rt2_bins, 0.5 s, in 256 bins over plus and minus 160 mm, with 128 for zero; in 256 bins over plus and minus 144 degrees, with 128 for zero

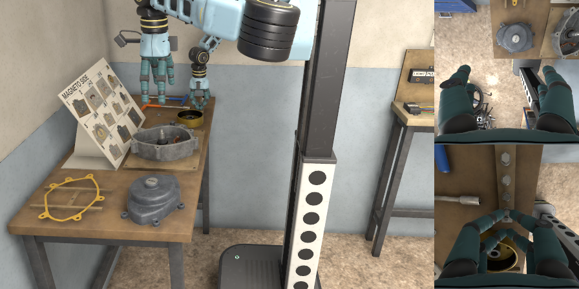R 324 -386 878, 0 0 -100, -100 1 0, 6, tips 19 -10 131, 19 11 131, -19 6 130, -19 -6 130. L 344 317 1209, 0 0 -100, 0 -100 0, 112, tips 19 66 131, 19 -66 131, -19 -66 131, -19 66 131. Base. Camera 157 1164 1520, 5 -88 -47, -100 -6 0

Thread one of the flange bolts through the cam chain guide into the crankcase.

0 129 139 152 128 128 134 255 128 128 128 128 128 128 128 128 128 128 128 128 128 128 128 128 128 128 0 128 128 128 128 128 128 128 128 128 128 128 128 128 128 128
